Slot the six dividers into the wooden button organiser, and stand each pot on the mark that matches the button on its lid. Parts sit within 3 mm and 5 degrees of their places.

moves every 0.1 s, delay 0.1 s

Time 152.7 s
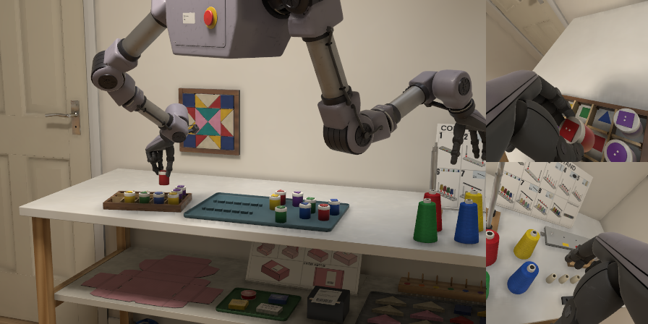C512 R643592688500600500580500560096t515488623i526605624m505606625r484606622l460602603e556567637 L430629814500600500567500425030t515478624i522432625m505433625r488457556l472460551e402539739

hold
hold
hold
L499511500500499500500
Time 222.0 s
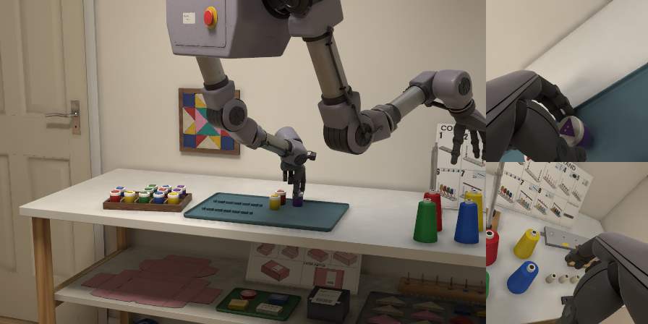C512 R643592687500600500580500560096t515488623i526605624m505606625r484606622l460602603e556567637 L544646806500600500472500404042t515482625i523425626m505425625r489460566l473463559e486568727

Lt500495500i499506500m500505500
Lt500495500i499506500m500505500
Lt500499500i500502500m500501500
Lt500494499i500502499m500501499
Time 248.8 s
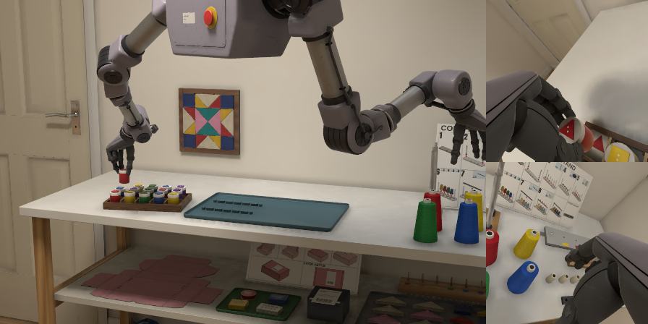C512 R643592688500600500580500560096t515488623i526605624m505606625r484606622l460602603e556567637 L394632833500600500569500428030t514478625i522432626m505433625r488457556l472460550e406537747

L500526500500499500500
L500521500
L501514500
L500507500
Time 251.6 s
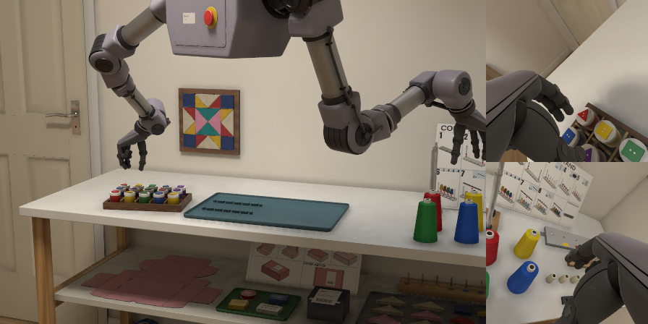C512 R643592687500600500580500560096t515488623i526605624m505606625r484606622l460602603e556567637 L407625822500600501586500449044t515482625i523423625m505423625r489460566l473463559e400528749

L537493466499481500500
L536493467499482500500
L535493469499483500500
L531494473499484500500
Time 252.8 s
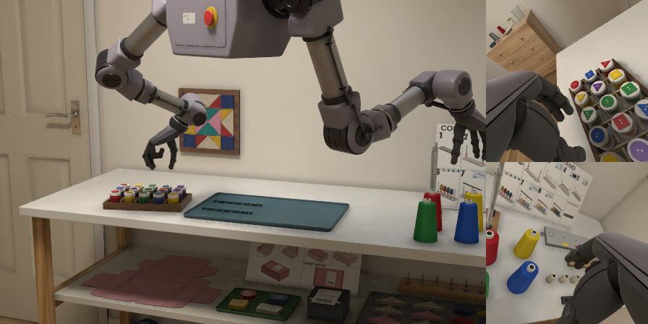C512 R643592687500600500580500560096t515488623i526605624m505606625r484606622l460602603e556567637 L431620799500600500600500490044t515482625i523423625m505423625r489460566l473463559e404538743

hold
hold
hold
hold
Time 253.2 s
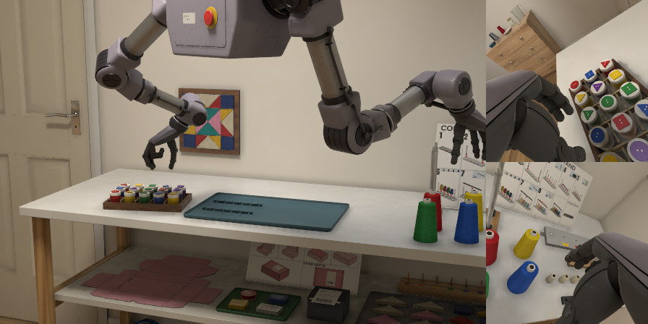C512 R643592687500600500580500560096t515488623i526605624m505606625r484606622l460602603e556567637 L431620799500600500600500490044t515482625i523423625m505423625r489460566l473463559e404538743

hold
hold
hold
hold
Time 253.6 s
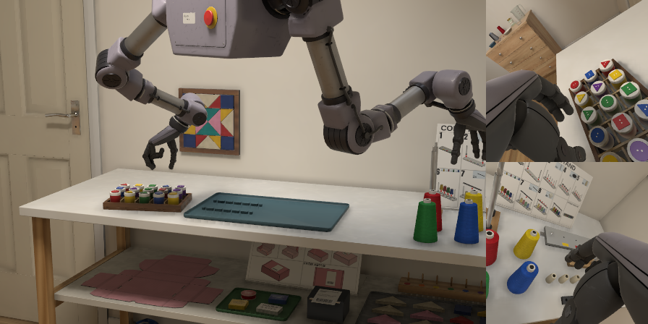C512 R643592687500600500580500560096t515488623i526605624m505606625r484606622l460602603e556567637 L431620799500600500600500490044t515482625i523423625m505423625r489460566l473463559e404538743

done
